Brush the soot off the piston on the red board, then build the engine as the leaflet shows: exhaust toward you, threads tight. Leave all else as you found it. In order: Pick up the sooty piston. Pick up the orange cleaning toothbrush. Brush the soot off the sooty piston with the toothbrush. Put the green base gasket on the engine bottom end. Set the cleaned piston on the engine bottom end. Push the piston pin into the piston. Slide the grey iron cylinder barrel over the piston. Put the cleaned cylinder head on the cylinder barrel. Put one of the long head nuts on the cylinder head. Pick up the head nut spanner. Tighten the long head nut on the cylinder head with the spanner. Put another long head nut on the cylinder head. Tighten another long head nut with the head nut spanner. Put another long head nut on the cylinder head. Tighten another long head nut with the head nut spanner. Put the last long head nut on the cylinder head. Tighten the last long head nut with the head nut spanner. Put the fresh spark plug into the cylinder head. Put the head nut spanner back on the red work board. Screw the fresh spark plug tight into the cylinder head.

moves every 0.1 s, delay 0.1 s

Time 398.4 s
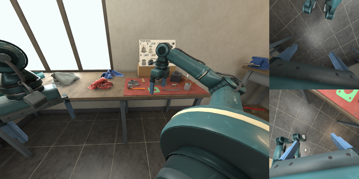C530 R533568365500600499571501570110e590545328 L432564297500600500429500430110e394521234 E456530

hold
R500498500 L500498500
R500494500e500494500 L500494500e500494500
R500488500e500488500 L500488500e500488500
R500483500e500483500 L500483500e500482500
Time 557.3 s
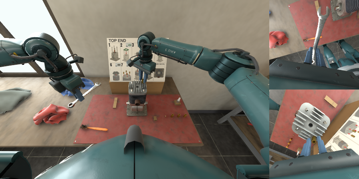C546 R511588352500600500421500561022e574539311 L439579311500600500587500450012e375523271 E500546

R500500500501442500500
R500500500501442500500
R500500500500442499500
R500500500500442499500
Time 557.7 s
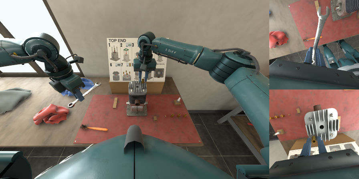C546 R511588352499600500402499481022e574539311 L439579311500600500587500450012e375523271 E500546

R500500500500442500500
R500500499500442500500
R500500500500442500500
R500500500500442500500
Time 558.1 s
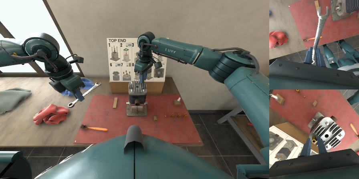C546 R511588352500600500448500414022e574539311 L439579311500600500587500450012e375523271 E500546

R500500500500442500500
R500500500500442500500
R500500500500442500500
R500500500500442500500
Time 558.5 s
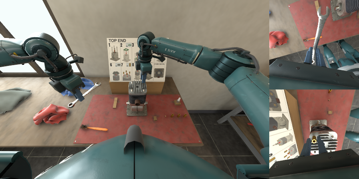C546 R511588352500600499530499405022e574538311 L439579311500600500587500450012e375523271 E500546

R500500500500442500500
R500500500500442500500
R500500500501442500500
R500500500501443500500
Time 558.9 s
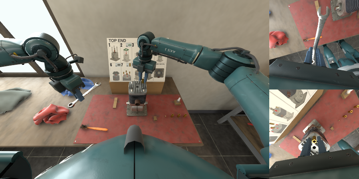C546 R511588352500600499591500459022e573538311 L439579311500600500587500450012e375523271 E500546

R500500500500449500500
R500500500500458499500
R500500500500475499500
R500500500500491500478
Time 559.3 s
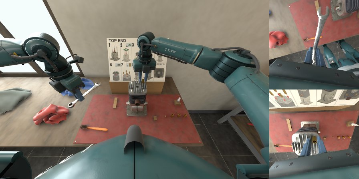C546 R511588352501600500597499525022e574538311 L439579311500600500587500450012e375523271 E500546

hold
hold
hold
R500500500500502500500
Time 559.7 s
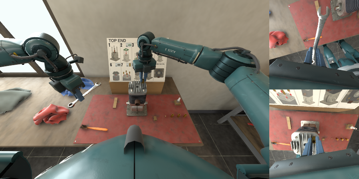C546 R511588352500600500596500528012e574538311 L439579311500600500587500450012e375523271 E500546

R500500500500515500500
R500500500500531500500
R500500500500545500500
R499500499500552500500
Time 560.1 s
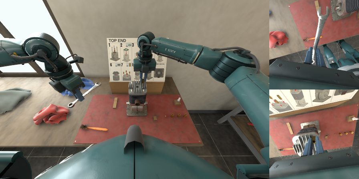C546 R511588352501600500600499499012e574538311 L439579311500600500587500450012e375523271 E500546

R499500499500555500500
R499500499500555501500
R499500500500555501500
R499500500500555501500
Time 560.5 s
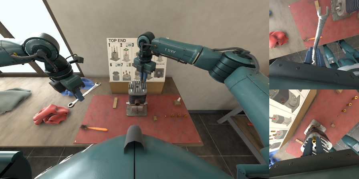C546 R511588352501600500569499428012e574538311 L439579311500600500587500450012e375523271 E500546

R499500500500555501500
R499500500500555501500
R499500500500555501500
R499500500500555501500
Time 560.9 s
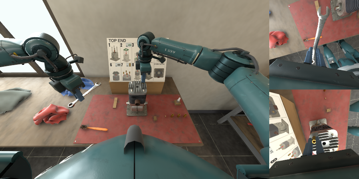C546 R511588352501600499496499400012e573539311 L439579311500600500587500450012e375523271 E500546

R499500500500555501500
R499500500500555501500
R499500500501555501500
R499500500501555501500
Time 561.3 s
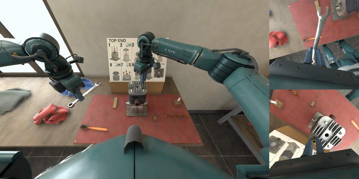C546 R511588352500600499425500434012e573539311 L439579311500600500587500450012e375523271 E500546

R499500500500556501500
R499500501500555501500
R499500501500548501500
R499500501500541501500
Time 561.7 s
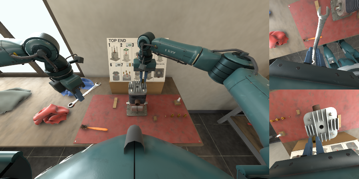C546 R511588352500600500400500506012e574540311 L439579311500600500587500450012e375523271 E500546

R499500501501533501500
R499500501501526501500
R499500501500522501500
R500500501500521501500
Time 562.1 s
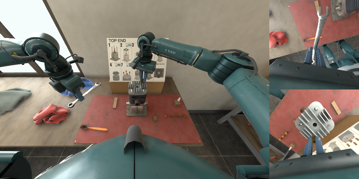C546 R511588352500600500413500549012e574540311 L439579311500600500587500450012e375523271 E500546

R500500501500522501500
R500500500500522500500
R500500500500522500500
R500500500500521500500
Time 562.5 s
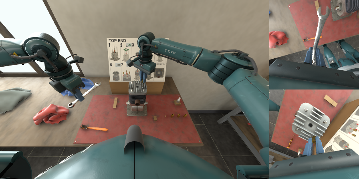C546 R511588352500600500432500574012e574540311 L439579311500600500587500450012e375523271 E500546

R500500500501513500500
hold
R500500500500502501500
hold
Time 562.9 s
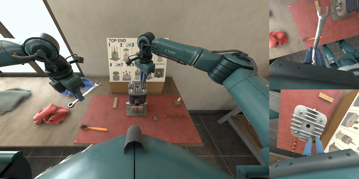C546 R511588352500600500444500583012e574540311 L439579311500600500587500450012e375523271 E500546

hold
R500500500500501500516
hold
hold
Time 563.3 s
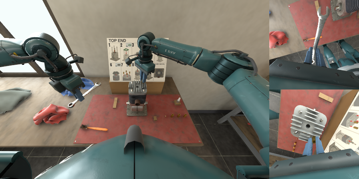C546 R511588352500600500444500583017e574540311 L439579311500600500587500450012e375523271 E500546

hold
hold
hold
R500490500
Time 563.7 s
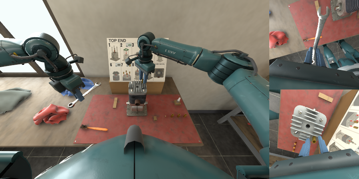C546 R511588352500600500445500583028e574540311 L439579311500600500587500450012e375523271 E500546

R500480500
R500473500500498500503
R502473499500496500500
R504482498500493500500
